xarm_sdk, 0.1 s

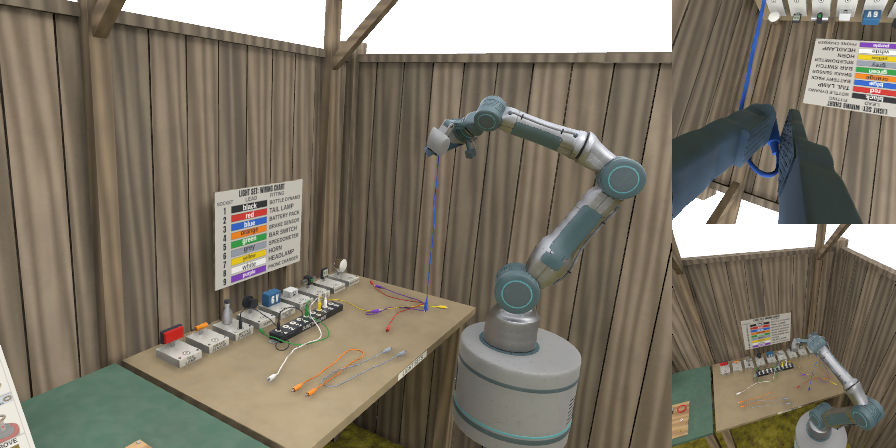R 352 -64 1480, 78 -36 -50, 44 90 3, 10. Base. Camera -196 1503 1619, 48 -85 -23, -87 -50 5
arm.set_servo_cartesian([352.2, -64.1, 1480.0, 176.1, 59.7, 150.5])
arm.set_gripper_position(93)
base.move(0.0, 0.0, 0.0)

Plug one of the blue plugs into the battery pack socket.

arm.set_servo_cartesian([347.6, -16.7, 1446.7, 174.6, 56.1, 151.7])
arm.set_gripper_position(52)
base.move(-0.1, 0.1, 0.0)
